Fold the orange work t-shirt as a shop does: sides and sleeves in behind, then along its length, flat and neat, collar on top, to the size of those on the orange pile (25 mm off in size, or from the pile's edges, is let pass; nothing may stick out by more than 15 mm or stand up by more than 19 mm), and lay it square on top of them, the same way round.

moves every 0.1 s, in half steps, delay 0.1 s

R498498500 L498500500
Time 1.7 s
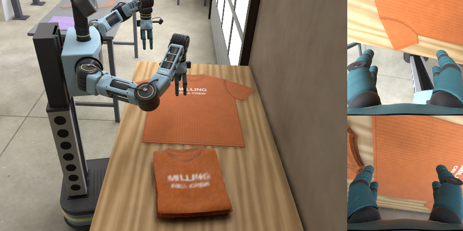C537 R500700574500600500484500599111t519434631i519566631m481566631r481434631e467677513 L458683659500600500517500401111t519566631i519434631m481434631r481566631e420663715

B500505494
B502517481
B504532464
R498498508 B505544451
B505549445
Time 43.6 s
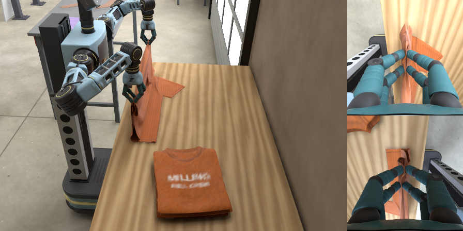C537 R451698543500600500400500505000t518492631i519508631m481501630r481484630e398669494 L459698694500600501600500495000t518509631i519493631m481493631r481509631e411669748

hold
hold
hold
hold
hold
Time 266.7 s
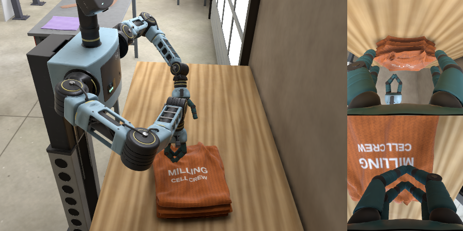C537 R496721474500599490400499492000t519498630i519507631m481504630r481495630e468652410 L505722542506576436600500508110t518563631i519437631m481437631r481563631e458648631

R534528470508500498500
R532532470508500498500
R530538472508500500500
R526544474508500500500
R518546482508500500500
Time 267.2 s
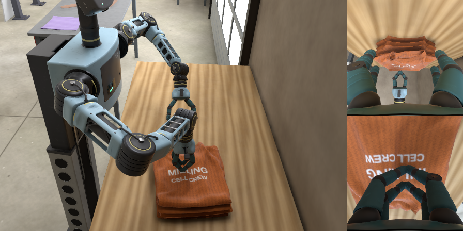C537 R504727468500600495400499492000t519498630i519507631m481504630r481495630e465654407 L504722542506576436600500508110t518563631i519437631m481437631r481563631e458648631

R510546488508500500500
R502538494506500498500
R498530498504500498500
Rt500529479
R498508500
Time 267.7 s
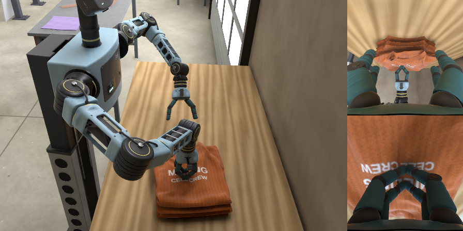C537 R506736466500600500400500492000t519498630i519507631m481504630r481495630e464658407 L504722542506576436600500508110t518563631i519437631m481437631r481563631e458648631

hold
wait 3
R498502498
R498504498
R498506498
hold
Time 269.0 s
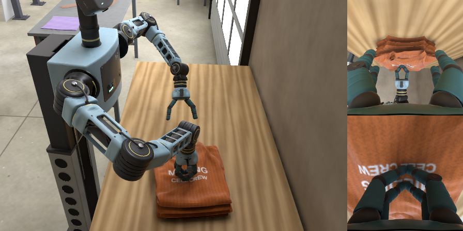C537 R506737466500600500400500492000t519498630i519507631m481504630r481495630e464659407 L504722542506576436600500508110t518563631i519437631m481437631r481563631e458648631

R498504498
R498506498
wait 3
R498496498
R498484498
R498472498
R500462500
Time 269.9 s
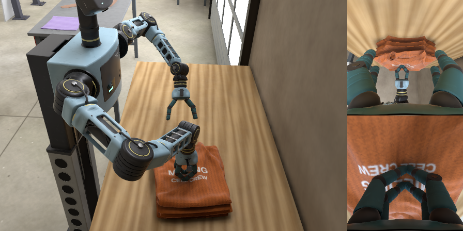C537 R506737466500600500400500492000t519498630i519507631m481504630r481495630e464658407 L505722542505576436600500508110t518563631i519437631m481437631r481563631e458648631

R508458500
R520460502
R536466502
R548476505
R554486505
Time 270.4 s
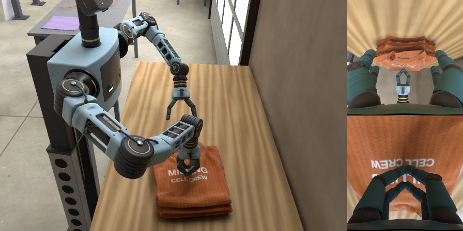C537 R509729467500600500400500492000t519498630i519507631m481504630r481495630e465655407 L504722542506576436600500508110t518563631i519437631m481437631r481563631e458648631

R552494505t500527480
R542500503
R530504500
R518504500
hold
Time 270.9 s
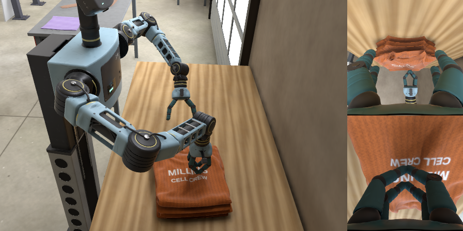C537 R519728468500600500400500491000t519498630i519507631m481504630r481495630e469655413 L505722542505576436600500508110t518563631i519437631m481437631r481563631e458648631

hold
hold
hold
R500506498
R502512496
R502522496
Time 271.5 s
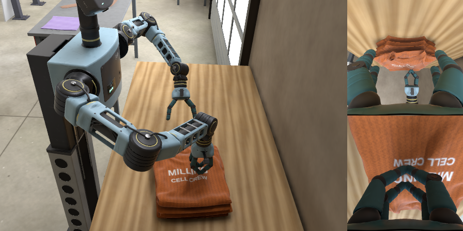C537 R521729468500600500400500492000t519498630i519507631m481504630r481495630e469655413 L504722542505576436600500508110t518563631i519437631m481437631r481563631e458648631

R502526496
R500530498
R500530498
R498526498
R498520498t500529479
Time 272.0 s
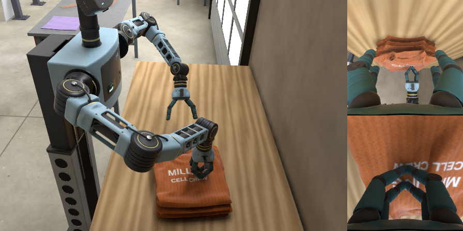C537 R521735467500600500400500492000t519498630i519507631m481504630r481495630e470658415 L505722542505576436600500508110t518563631i519437631m481437631r481563631e458648631

R498514498
hold
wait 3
R498502500
R498506500
hold
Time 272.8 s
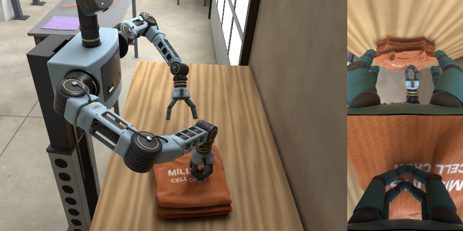C537 R522737467500600500400500492000t519498630i519507631m481504630r481495630e470659415 L504722542505576436600500508110t518563631i519437631m481437631r481563631e458648631

R498506498
hold
R498506498
hold
R498508498
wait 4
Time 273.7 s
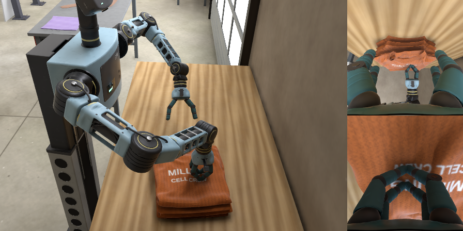C537 R522738467500600500400500492000t519498630i519507631m481504630r481495630e470660416 L504722542506576436600500508110t518563631i519437631m481437631r481563631e458648631

hold
R498502498
R498498498
R498490498
R498484498
R498474498
R498470498500502500500
R498468498500512500500
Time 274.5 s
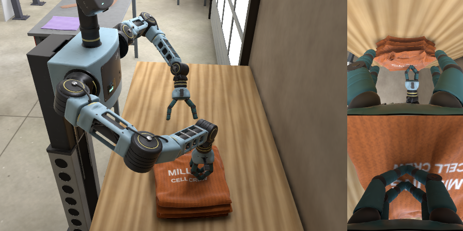C537 R522736467500600500400500491000t519498630i519507631m481504630r481495630e469659415 L505722542505576436600500508110t518563631i519437631m481437631r481563631e458648631

R498470498500524500500
R500476498500534500500
R502482496502540500500
R504488490502542502500
R508490484500544502500t500527480
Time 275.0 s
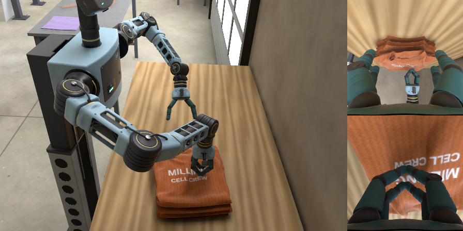C537 R522730467500600500401500511000t519498630i519507631m481504630r481495630e469657414 L505722542505576436600500508110t518563631i519437631m481437631r481563631e458648631

R512492478500544500500
R518494474500544500500
R520494468500544500500
R524494464500544500500
R524496460500544500500
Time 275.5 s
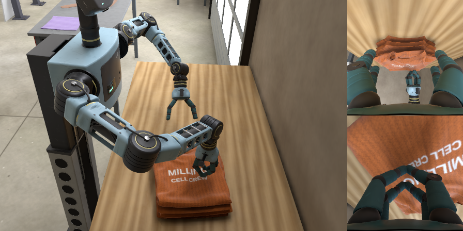C537 R525728463500600501408499539000t519498630i519507631m481504630r481495630e469657413 L505722542505576436600500508110t518563631i519437631m481437631r481563631e458648631

R527496458500544500500
R527496458500544500500
R525496458498544500500
R523498458498544498500
R522498460498544498500
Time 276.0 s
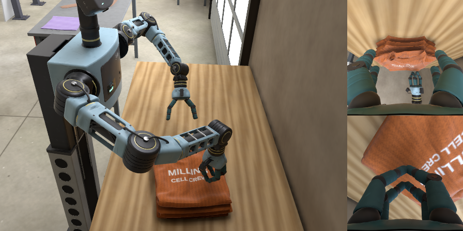C537 R531728454499600500427499568000t519498630i519507631m481504630r481495630e469656413 L505722542506576436600500508110t518563631i519437631m481437631r481563631e458648631

R520498460500544498500
R518498464500544500500
R516500464500544500500
R514502464500544500500
R514502464500544500500
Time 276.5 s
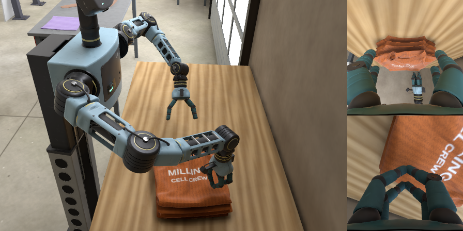C537 R536728447499600501449499586000t519498630i519507631m481504630r481495630e469657413 L505722542506576436600500508110t518563631i519437631m481437631r481563631e458648631

R512502466500542500500
R510502468498540500500
R508502472498536498500
R508502474498530498500
R506502478500526500500
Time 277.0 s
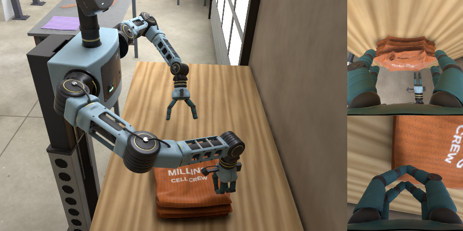C537 R539728440499600500477499597000t519498630i519507631m481504630r481495630e469657413 L505722542506576436600500508110t518563631i519437631m481437631r481563631e458648631

R504502482500520500500
R502502488500516500500
hold
R498500496
hold
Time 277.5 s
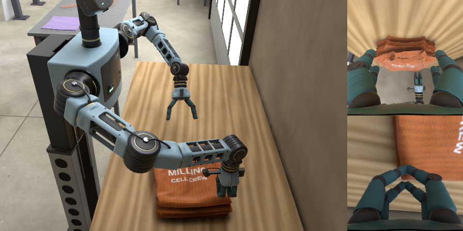C537 R540729437499600500492500600000t519498630i519507631m481504630r481495630e469657413 L505722542505576436600500508110t518563631i519437631m481437631r481563632e458648631

hold
R496504502
R494510504
R492518506
R492524504
R492526502
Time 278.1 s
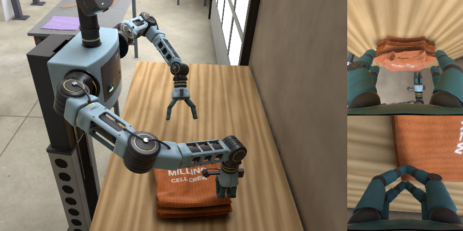C537 R540730437499600500492500600000t519498630i519507631m481504630r481495630e469658413 L505722542505576436600500508110t518563631i519437631m481437631r481563631e458648631

R494528500
R496524500t500529480
R498522500
Rt500529479
hold
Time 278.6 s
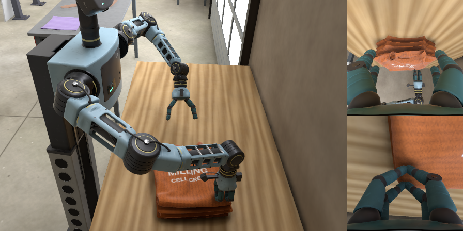C537 R539736437499600500492500600000t519498630i519507631m481504630r481495630e469660415 L504722542506576436600500508110t518563631i519437631m481437631r481563631e458648631

hold
hold
R496502500
R498506500
R498508500
R498508498
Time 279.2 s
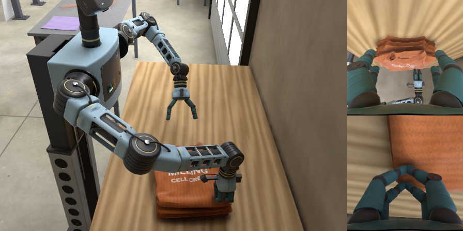C537 R539737437499600500492500600000t519498630i519507631m481504630r481495630e469661415 L504722542506576436600500508110t518563631i519437631m481437631r481563631e458648631

R498508498
R498508498
R498508498
R498510498
hold
hold
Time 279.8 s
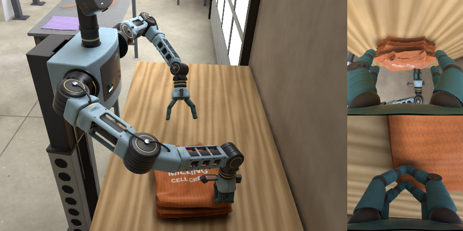C537 R539738437500600500492500600000t519498630i519507631m481504630r481495630e469661416 L504722542506576436600500508110t518563631i519437631m481437631r481563631e458648631

R498510498
hold
R498512498
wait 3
R498500498
R496488498
R498474498
R496462498
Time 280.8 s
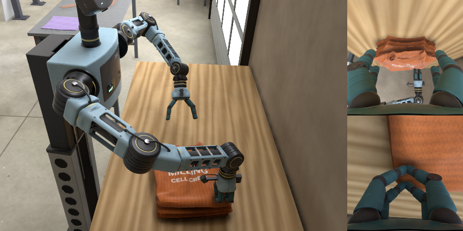C537 R539737437499600500492500600000t519498630i519507631m481504630r481495630e469661416 L504722542505576436600500508110t518563631i519437631m481437631r481563631e458648631

R484458498
R470466498
R454474495
R442482493
R436488489
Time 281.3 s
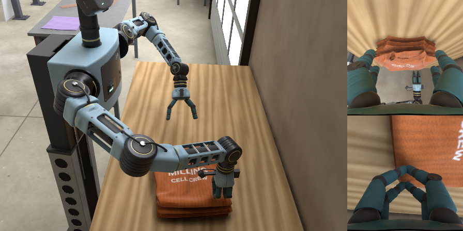C537 R536731437500600500492500600000t519498630i519507631m481504630r481495630e466658410 L504722542506576436600500508110t518563631i519437631m481437631r481563631e458648631

R438496489t500527480
R448500491
R460502494
R474502496
hold
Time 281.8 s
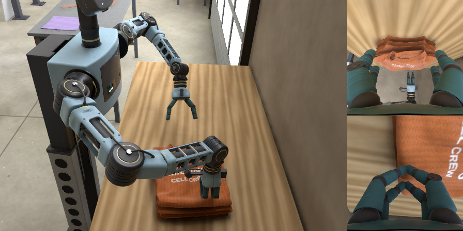C537 R524729435500600500492500600000t519498630i519507631m481504630r481495630e458657401 L504722542505576436600500508110t518563631i519437631m481437631r481563631e458648631

hold
R498500500
hold
hold
R498508500
R498518498
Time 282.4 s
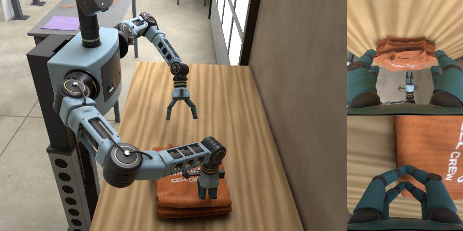C537 R523730435499600500492500600000t519498630i519507631m481504630r481495630e457657400 L505722542505576436600500508110t518563631i519437631m481437631r481563631e458648631

R498530498
R498534498
R498534500
R498530498t500529479
R498520498
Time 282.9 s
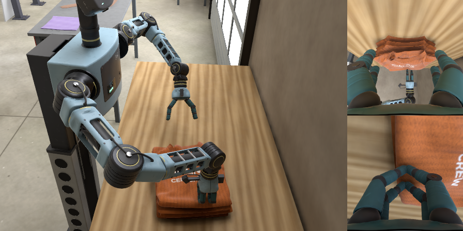C537 R523736435499600500492500600000t519498630i519507631m481504630r481495630e458659401 L505722542506576436600500508110t518563631i519437631m481437631r481563631e458648631

hold
hold
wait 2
R498504500
R498508500
R498510500
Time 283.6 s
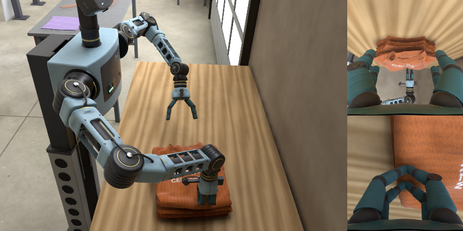C537 R523738435500600500492500600000t519498630i519507631m481504630r481495630e458660402 L504722542505576436600500508110t518563631i519437631m481437631r481563631e458648631

R498510500
R498510498
hold
hold
R496510498
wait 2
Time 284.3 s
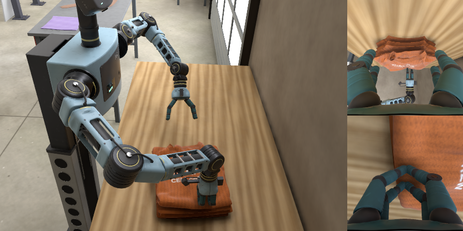C537 R523739435500600500492500600000t519498630i519507631m481504630r481495630e458661402 L504722542506576436600500508110t518563631i519437631m481437631r481563631e458648631

hold
hold
R498510498
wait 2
R498500498
R498488498
R498474498
R496464498
R486462498
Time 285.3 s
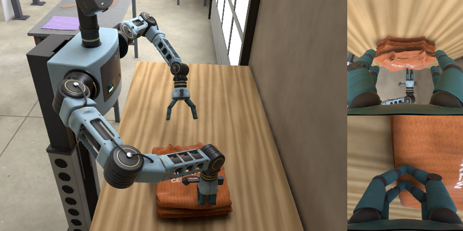C537 R523737435500600500492500600000t519498630i519507631m481504630r481495630e458660402 L505722542505576436600500508110t518563631i519437631m481437631r481563631e458648631

R472466498
R456474495
R442480493
R432486493
R428490493t500527479
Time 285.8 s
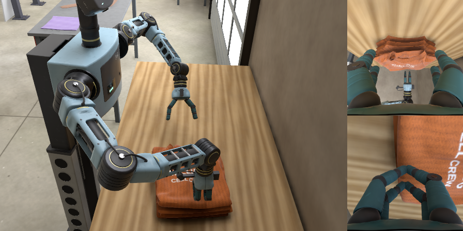C537 R517731434500600500492500600000t519498630i519507631m481504630r481495630e453657397 L504722542505576436600500508110t518563631i519437631m481437631r481563631e458648631

R430496493
R438502493
R450504495t500527480
R462506498
hold
